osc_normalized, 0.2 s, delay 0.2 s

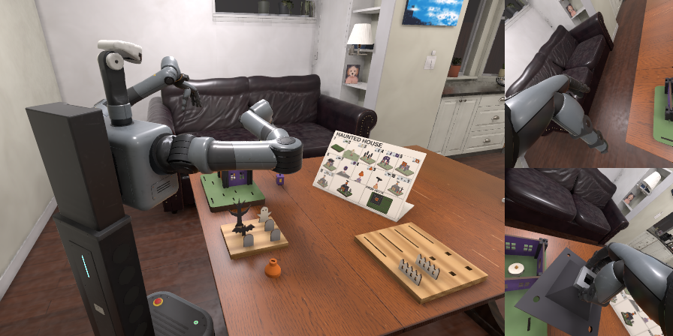R 573 -249 234, 3 0 -100, 99 14 3, 38, tips 16 20 123, 26 74 125, 6 74 125, -13 42 57. L 583 167 371, 0 0 -100, -100 0 0, 96, tips 17 13 122, 29 -106 123, 6 -107 125, -18 -107 121. Base. Camera -508 -747 673, 81 42 -42, 46 -89 1

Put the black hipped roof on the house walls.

[-0.019, 0.256, 0.021, 0.004, -0.002, 0.223, 0.51, 0.000, 0.000, 0.000, 0.000, 0.000, 0.000, 0.000, 0.000, 0.000, 0.000, 0.000, 0.000, 0.000, 0.000, 0.000, 0.000, 0.000, 0.000, -1.00, 0.000, 0.000, 0.000, 0.000, 0.000, 0.000, 0.000, 0.000, 0.000, 0.000, 0.000, 0.000, 0.000, 0.000, 0.000]
